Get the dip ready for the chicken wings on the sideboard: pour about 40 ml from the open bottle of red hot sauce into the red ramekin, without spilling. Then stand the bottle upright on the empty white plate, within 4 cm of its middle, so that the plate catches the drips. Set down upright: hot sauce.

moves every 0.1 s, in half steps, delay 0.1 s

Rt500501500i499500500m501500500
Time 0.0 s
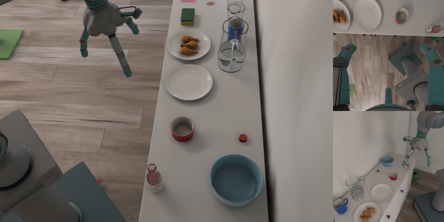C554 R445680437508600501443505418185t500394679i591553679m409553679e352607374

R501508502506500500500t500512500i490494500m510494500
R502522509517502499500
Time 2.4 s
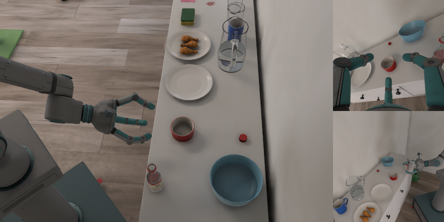C554 R463728393593537493464580451092t500444679i548528679m452528679e350611372

R464538424498560501500
R463532436500554500500
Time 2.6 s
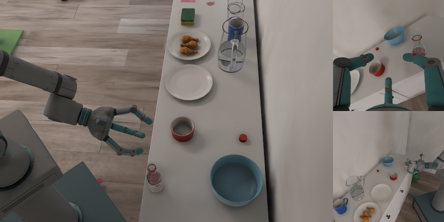C554 R460731386590537477456579457092t500444679i548528679m452528679e353612375

R465524450502548499500
R474516463504540499500
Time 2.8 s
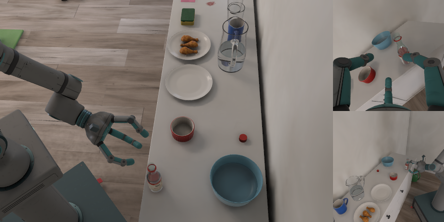C554 R454735377582537456448580469092t500444679i548528679m452528679e360614381

R482512476504530499500
R491506489502516499500
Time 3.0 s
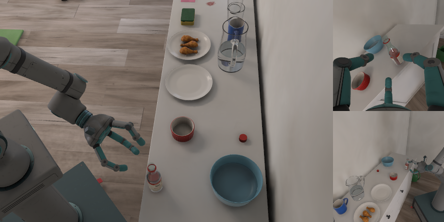C554 R452736374578537449445580475092t500444679i548528679m452528679e362614382

hold
hold
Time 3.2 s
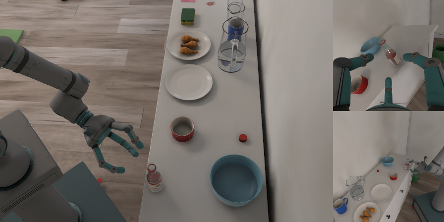C554 R451737373576537446445580478092t500444679i548528679m452528679e364615383

hold
R502502499
R516514488
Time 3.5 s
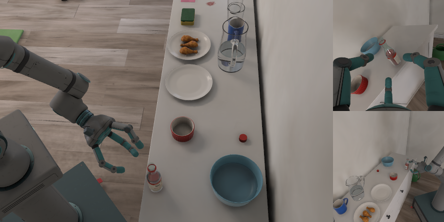C554 R452737373576537446445580478092t500444679i548528679m452528679e364615383

R532528478
R542536473
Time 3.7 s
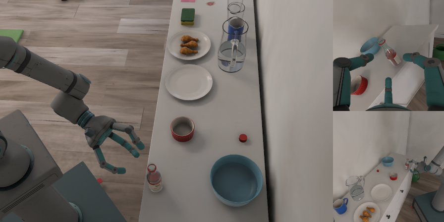C554 R454739371575537446445580478092t500444679i548528679m452528679e368617385

R547538470502500501500
R547534470
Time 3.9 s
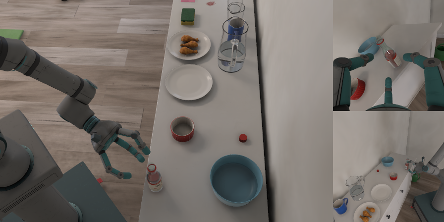C554 R459743368575537446445580478092t500444679i548528679m452528679e373619387

R542528471
R537520476500500500500
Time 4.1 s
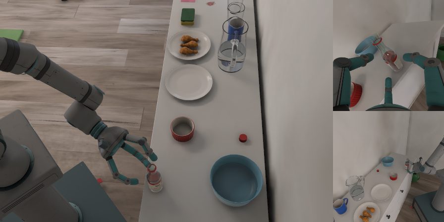C554 R463746366575538446444580479092t500444679i548528679m452528679e376621387

R529516480
R516508488
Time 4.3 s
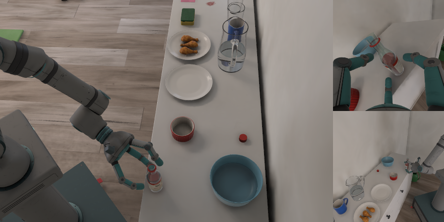C554 R467749363575538446444580479092t500444679i548528679m452528679e380623387

hold
hold
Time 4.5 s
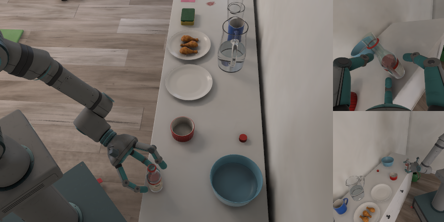C554 R469750361575538446444580479092t500444679i548528679m452528679e382624387

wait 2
Rt500505500i496498500m504498500
hold
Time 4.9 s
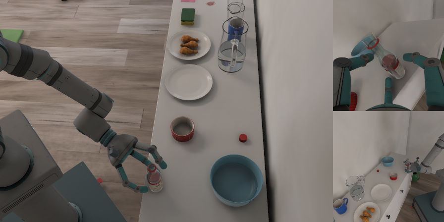C554 R469750361575538446444580479091t500445679i548527679m452527679e382624387

Ri496498500m504498500
Rt500505500i496497500m504498500
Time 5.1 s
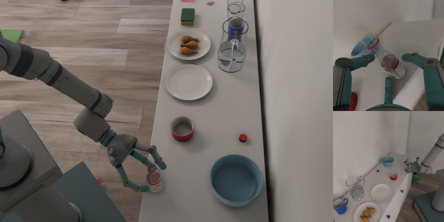C554 R469750361575538446444580479084t500448679i545526679m455526679e382624387

Ri496497500m504498500
Rt500505500i496497500m504498500
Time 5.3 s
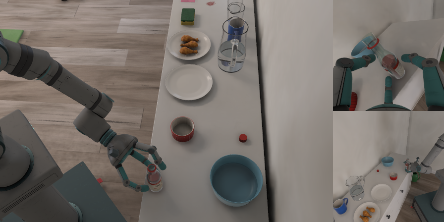C554 R469750361575538446444580479080t500450679i543525679m457525679e382624387

Rt500504500i496498500m504498500
Rt500504500i496498500m504498500
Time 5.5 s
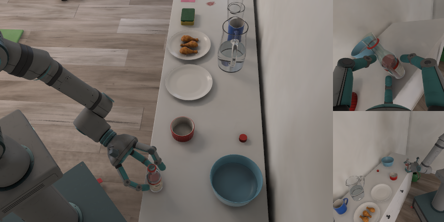C554 R469750361575538446444580479073t500454679i540523679m460524679e382624387

Rt500504500i496498500m504498500
Rt500504500i496498500m504498500
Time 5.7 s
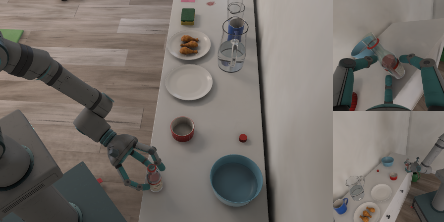C554 R469750361575538446444580479069t500456679i538522679m461523679e382624387

Rt500504500i496498500m504498500
Rt500504500i496498500m504497500
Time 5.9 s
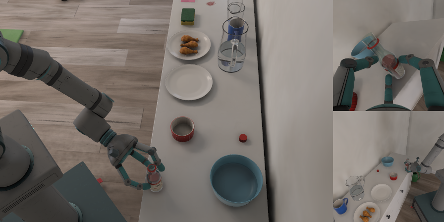C554 R469750361575538446444580479064t500458679i536521679m464521679e382624387

Rt500504500i499500500m504497500
Rt500504500i501500500m504497500
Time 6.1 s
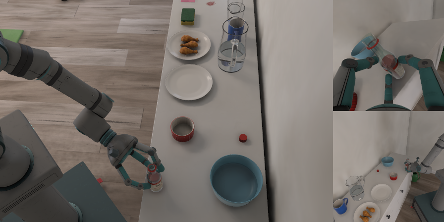C554 R469750361575538446444580479059t500461679i535520679m466519679e382624387

Rt500499500m504498500
Rm504498500
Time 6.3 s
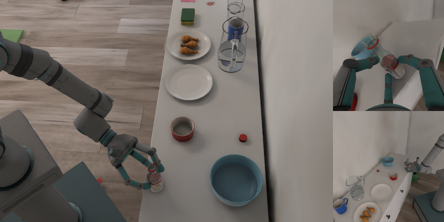C554 R469750361575538446444580479058t500462679i536521679m468518679e382624387

Rt500503499i495498499m502499499
Rt500509498i489494497m508496497
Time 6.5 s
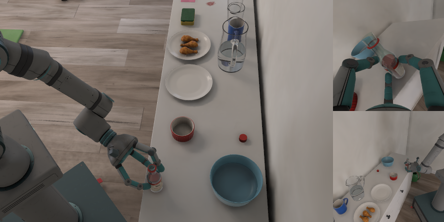C554 R469750361575538446444580479059t500460679i537521679m469517679e382624387

R500500500t500513496i484491494m513493494
Rt500512496i483490493m515493493
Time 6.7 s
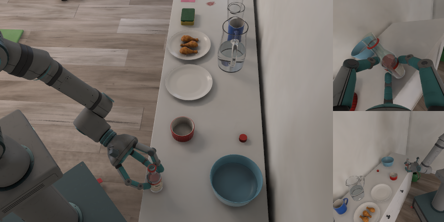C554 R469750361575538446444580479053t500464678i535520679m471514678e382624387

Rm512496495
Rm509501497
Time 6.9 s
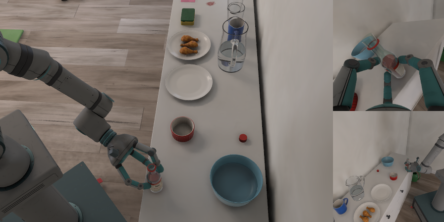C554 R469749361575538446444580479049t500465678i535520679m474511676e382624387

Ri484490493
Rm509503498
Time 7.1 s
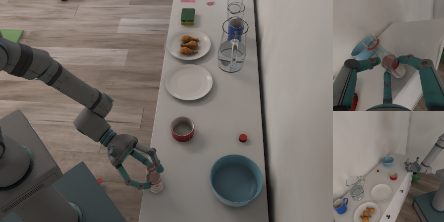C554 R469749361575538446444580479049t500465678i535520679m474511676e382624387

hold
R501490502
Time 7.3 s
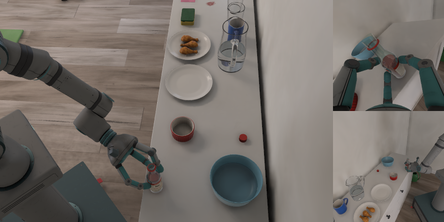C554 R469749361575538446444580479049t500466678i535520679m474511676e382624387

R506470506i484488493m509504498
R519458512496494501500
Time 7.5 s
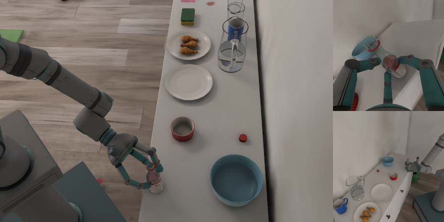C554 R469748362575538446444580479049t500468677i535523679m474513677e381623387

R530458519491486503500
R533468522484478506500t500507497i485485493m510503497
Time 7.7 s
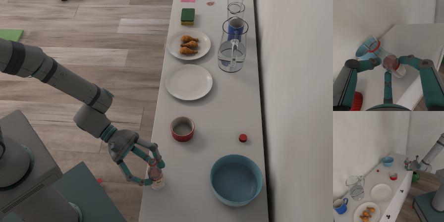C554 R472743363577537448444579475049t500468677i535522679m474513677e378621385

R530478519481474507500
R526486518481472507500
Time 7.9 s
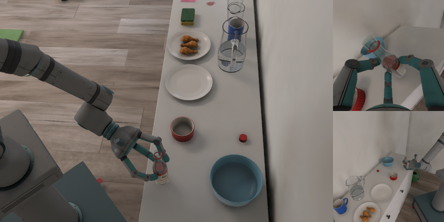C554 R476740366580536452445576465049t500468677i536522679m474513677e376620384

R524490518480472504500
R523492515480472504500
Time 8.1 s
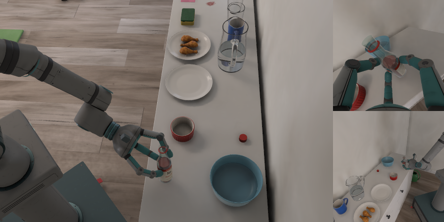C554 R479739368584535459447571453049t500468677i536522679m475514677e376619384

R523494515479472506500i484485492m509504497
R523494515479472506500
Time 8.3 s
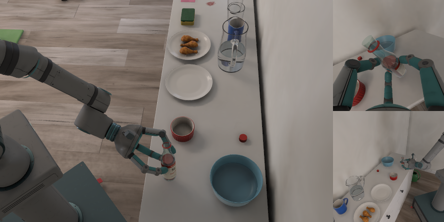C554 R483738370588534467453564440049t500468677i536522679m475514677e375619383

R521496515481472507500
R519496514481472507500
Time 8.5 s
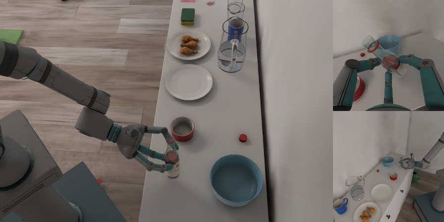C554 R484738372590534472457560433049t500468677i537521679m475514676e375619383

R519496514479472506500t501506497i483485492m508504498
R521498515480472504500
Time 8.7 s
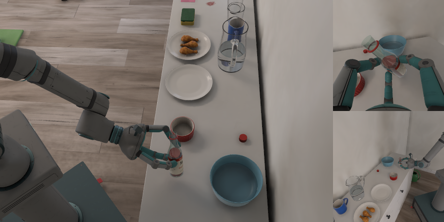C554 R487738374592535480463553424049t500468677i537521679m476514676e375619381

R519500514482472505500
R519500514481472507500
